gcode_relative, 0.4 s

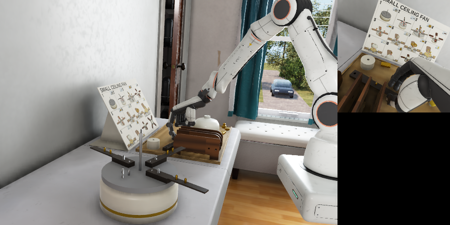R 538 -374 32, 7 20 -98, 94 -33 0, 20, tips 22 48 176, 33 89 178, 9 89 177, -14 57 93, -30 56 84. Base. Camera 472 888 432, 9 -97 -23, -99 -11 5

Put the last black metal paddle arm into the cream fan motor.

G91 G1 X-0.4 Y0.4 Z-3.7 A0.0 B0.0 C0.0 S25.5
M100 (thumb) -0.5 3.7 -0.2
M100 (index) 0.0 -2.6 0.0
M100 (middle) 0.0 -2.3 0.0
